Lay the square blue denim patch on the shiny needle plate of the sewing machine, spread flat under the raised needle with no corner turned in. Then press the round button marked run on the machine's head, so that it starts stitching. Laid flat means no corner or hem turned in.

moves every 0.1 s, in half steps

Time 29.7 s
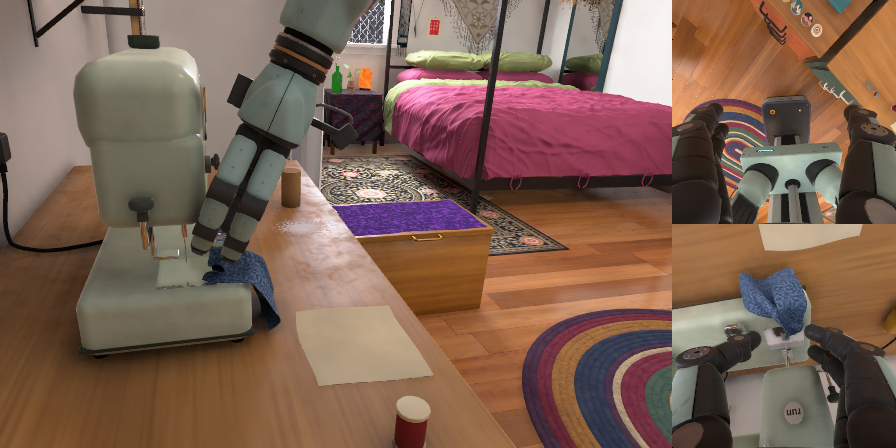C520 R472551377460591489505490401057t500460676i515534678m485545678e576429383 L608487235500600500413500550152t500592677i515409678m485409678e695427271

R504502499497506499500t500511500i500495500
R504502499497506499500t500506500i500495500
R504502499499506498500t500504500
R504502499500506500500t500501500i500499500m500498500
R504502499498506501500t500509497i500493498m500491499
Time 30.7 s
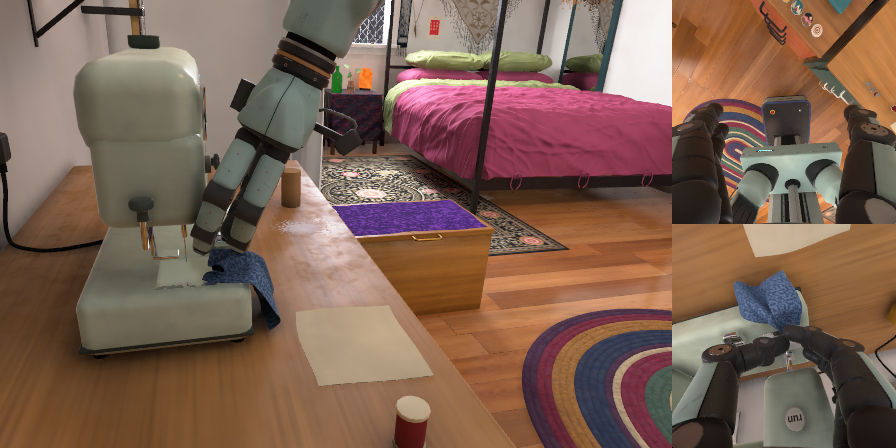C520 R473552376460591489496487401004t500496666i515507672m485537677e575429383 L608488235500600500413500550152t500592677i515409678m485409678e695427271

R503498509t500477510m500486501
R503498509t500479508m500485501
Rm500481499
R502498508499502503500t500497501i500503501m500479498
R508500512497498505500m500477496
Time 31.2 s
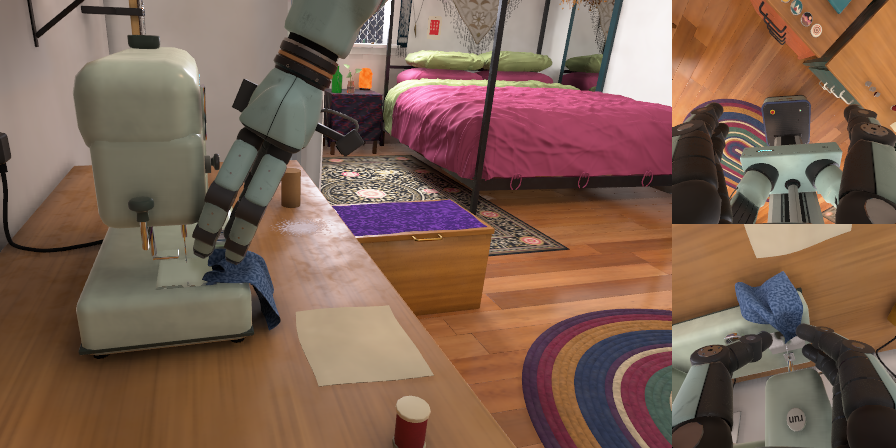C520 R473552377460591489496487401035t500473676i515525678m485537681e576429383 L608488235500600500414500550152t500592677i515409678m485409678e695427271

R512502517497496505500m500476495
R514500518498494507500m500475494
R509498516498496507500m500475494
Rm500498499
R503500495m500510502
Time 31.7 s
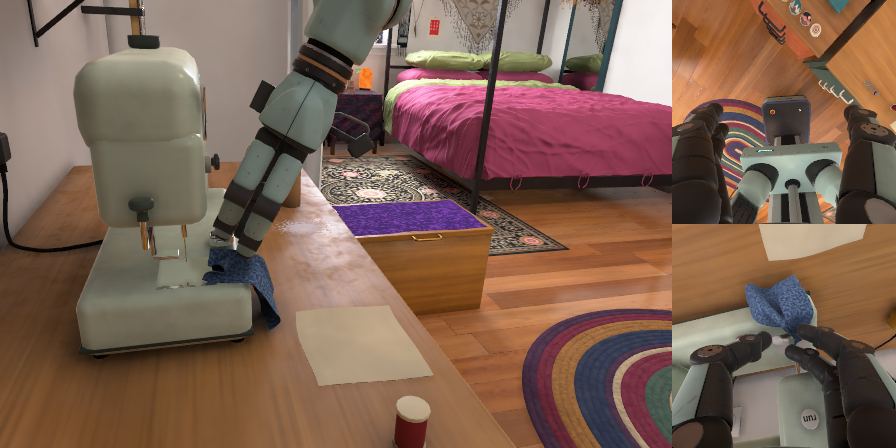C520 R475552381456589487501486401024t500473677i515526678m485512675e578428384 L608487236500600500414500551152t500592677i515409678m485409678e695427271

R504500492m500514503
R502502493
R500510494
R499514496
hold
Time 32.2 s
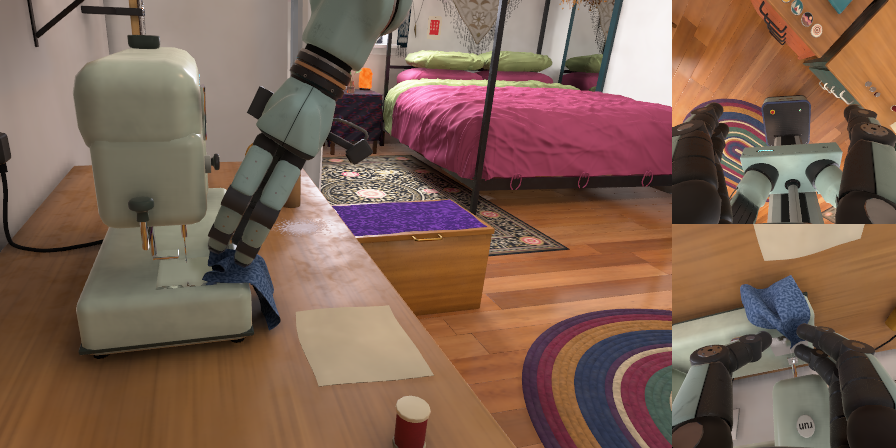C520 R475554379456589486501485401031t500473677i515526678m485526678e577429384 L608487235500600500413500550152t500592677i515409678m485409678e695427271

hold
R503498501
hold
hold
R501510496502500499500
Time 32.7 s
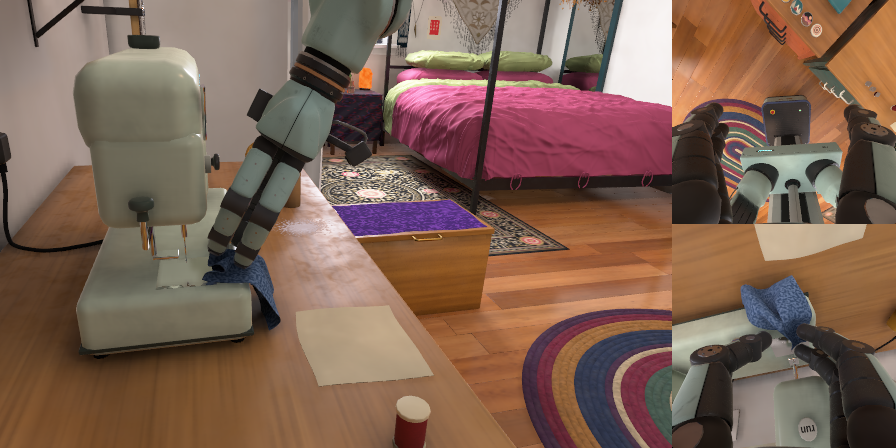C520 R475554379456589486501485401031t500473677i515526678m485526678e576429384 L608487235500600500414500550152t500592677i515409678m485409678e695427271

R500520494503498497500
R500522494503498495500
R501518496501500496500
R503518495
Rt500496501i500502500m500502500
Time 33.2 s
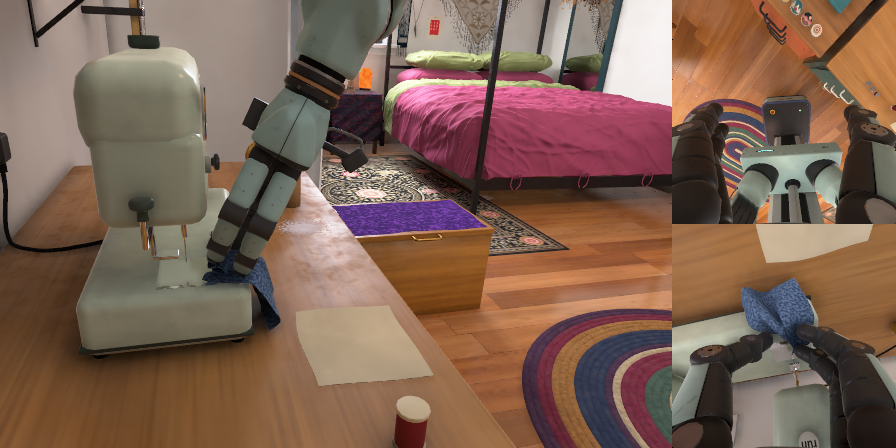C520 R474557379458590488501487401029t500474676i515526678m485526678e574430384 L608487235500600500414500550152t500592677i515409678m485409678e695426271

R503518495499498496500t500495501i500503500
R502516493501494496500t500494502m500502500
R502516493501492496500t500491502i500505500m500503500
R500516494501494497500m500502500
R498516494501494497500t500487503i500507501m500504500
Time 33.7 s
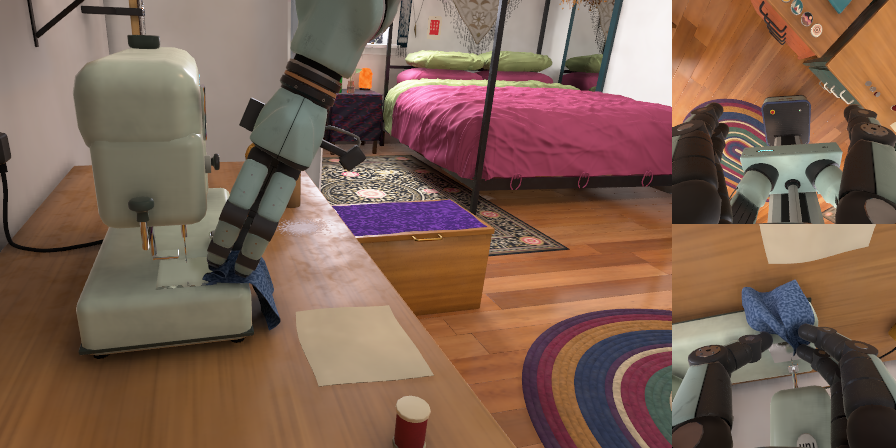C520 R474557379460591488505489401032t500474675i515528677m485529678e573431384 L609487235500600500414500550152t500592677i515409678m485409678e695427271

R498516494501494497500t500488503i500506501m500502500
R496516495501494497500t500484503i500510501m500504500
R496516495501494497500i500509502m500501500
R494514496501494497500t500480503i500512502m500504500
R493516498501494497500t500479503i500511502
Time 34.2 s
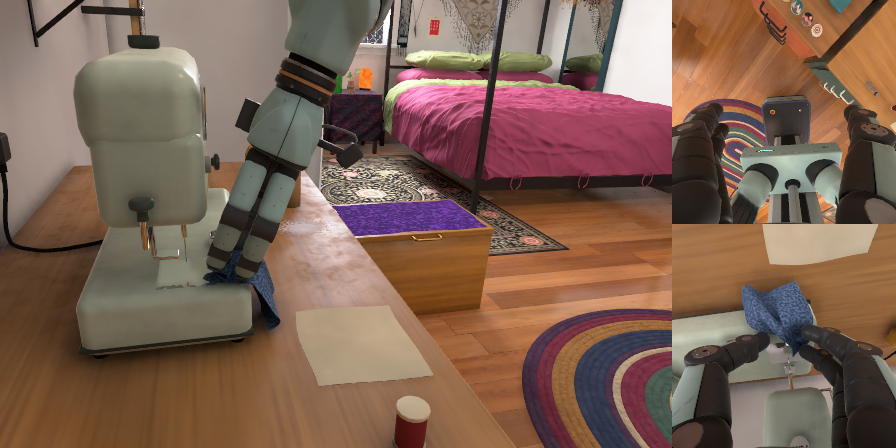C520 R474557378463592488509491401039t500470675i515532677m485532678e572431384 L609487235500600500413500550152t500592677i515409678m485409678e695427271

R496516499t500480503m500503500
Rt500481503i500509501
Rt500481503i500508501
Ri500506501
R499514503t500480503i500505501m500502500
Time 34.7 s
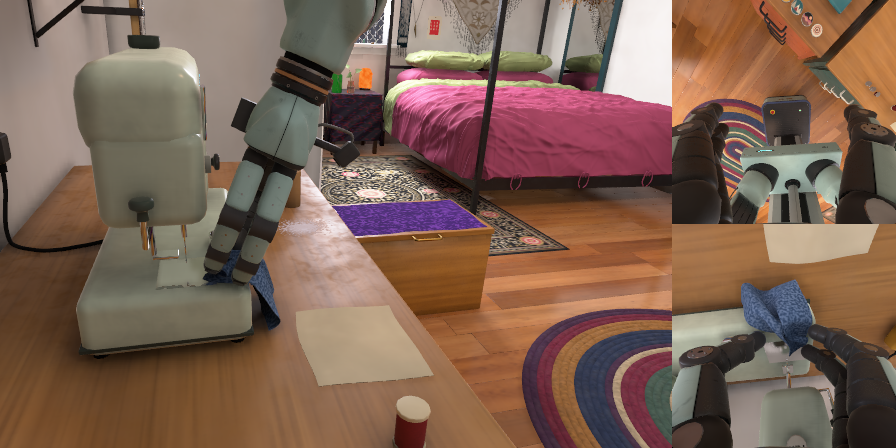C520 R474557378463592488511491401051t500464675i515541678m485535678e572432384 L609487235500600500413500550152t500592677i515409678m485409678e695427271

R499502503t500479503i500503501
R499488503i500501500
R503484503i500495500
R508482504500498500500t500493500i500498499m500498500
R508488504504490494500t500505499i500495499m500494500
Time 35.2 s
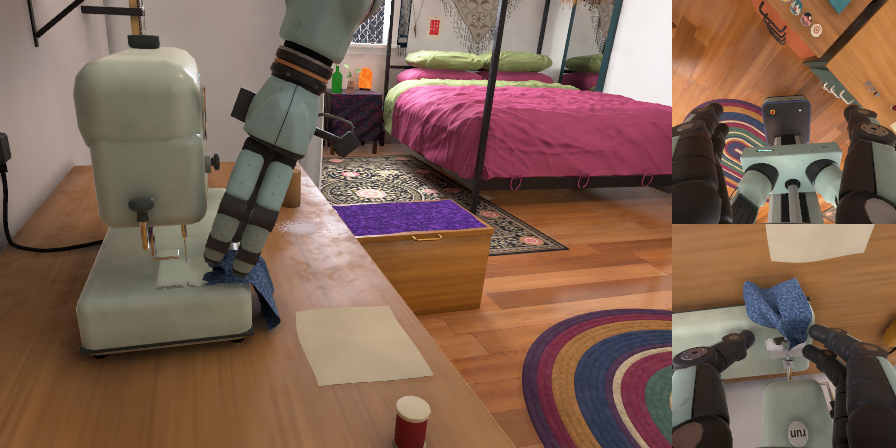C520 R474554379464592488511491401068t500448678i515541679m485537678e574430384 L608487235500600500414500550152t500592677i515409678m485409678e695427271

R506498500507484489500t500508498i500493499m500491499
R506502498510480486500t500509499i500490500m500495500
R508500498512478486500t500508499i500488500m500495500
R508500498513478487500t500509500i500490500m500495500
R508502498512478486500t500511500i500495500
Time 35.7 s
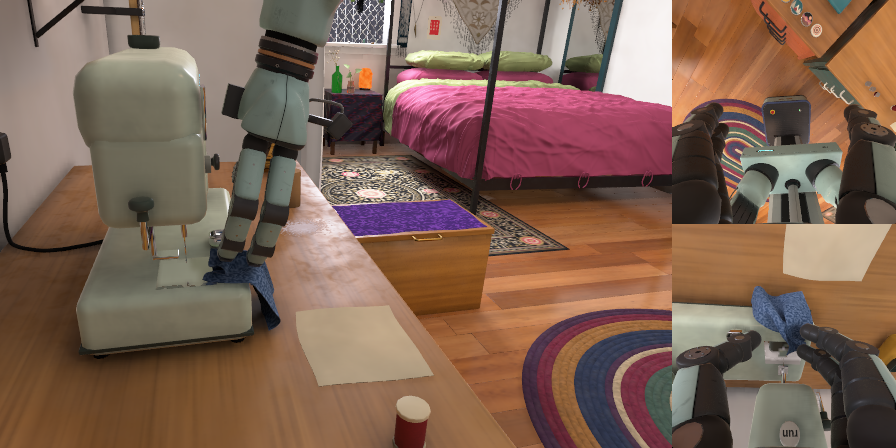C520 R476554379476597491528498404046t500460677i515529678m485528678e571432383 L608487235500600500414500550152t500592677i515409678m485409678e695427271

R506502498512478486500t500512500i500497500 L502504499
R506504498513480487500t500503499i500497499m500498499
R506512498508488491500t500510497i500490498m500491498
R503520497t500502500i500499500m500500501
R504524499t500503501m500502501
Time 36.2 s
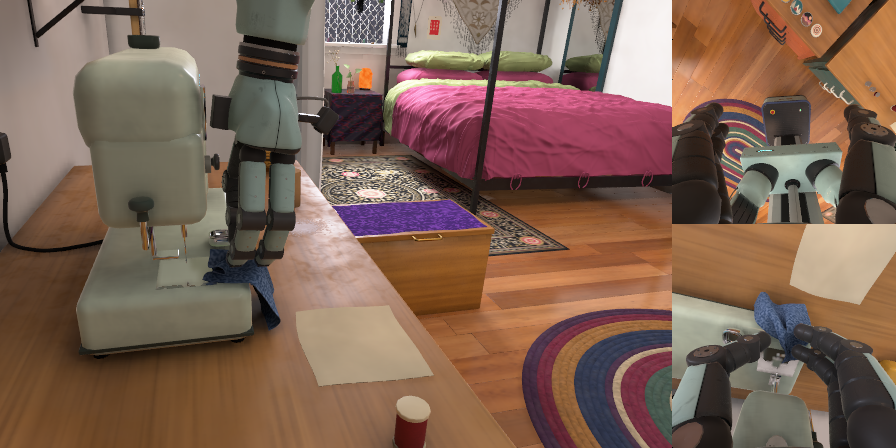C520 R476556379487599496541502409026t500473675i515521677m485521677e566435383 L608487235500600500413500550152t500592677i515409678m485409678e695427271

R504522499t500502500i500498500m500499500
R503514497t500501500i500503500m500502500
Rt500498501i500504500m500503500
hold
R503510497t500496502i500504501m500504501
